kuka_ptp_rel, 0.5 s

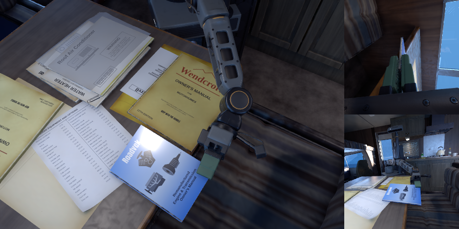R joints -88 77 34 90 -36 12, 193 778 44, 61 73 -29, 18 23 96, 5. Torso joints 329. Camera 340 1036 734, -13 -53 -84, -97 24 0

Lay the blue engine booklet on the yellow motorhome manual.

PTP_REL {A1 -0.50, A2 -6.78, A3 7.67, A4 -1.00, A5 -0.47, A6 1.48}
GRIP(7.0)
